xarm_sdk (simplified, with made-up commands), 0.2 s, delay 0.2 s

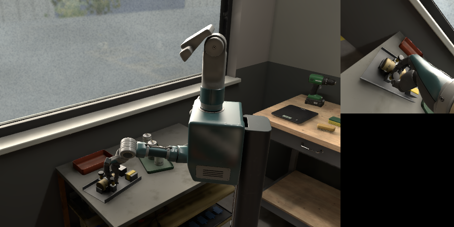R 499 -292 896, -1 -1 -100, 86 -52 0, 20, tips 15 29 124, 24 63 126, 6 65 125, -10 40 63, -21 39 57. Base. Camera 31 973 1800, 14 -91 -39, -99 -16 1
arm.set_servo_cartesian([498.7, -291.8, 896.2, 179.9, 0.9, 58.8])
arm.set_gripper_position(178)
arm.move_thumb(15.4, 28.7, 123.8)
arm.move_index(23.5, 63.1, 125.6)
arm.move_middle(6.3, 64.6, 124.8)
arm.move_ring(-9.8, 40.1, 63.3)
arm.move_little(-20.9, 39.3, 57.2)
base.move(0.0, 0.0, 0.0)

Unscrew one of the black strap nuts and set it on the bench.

arm.set_servo_cartesian([497.7, -291.3, 895.8, 180.7, 0.5, 108.1])
arm.set_gripper_position(45)
arm.move_thumb(15.8, 42.6, 120.1)
arm.move_index(22.9, 54.4, 123.6)
arm.move_middle(6.2, 58.0, 123.2)
arm.move_ring(-9.7, 40.1, 58.6)
arm.move_little(-20.7, 39.8, 53.8)
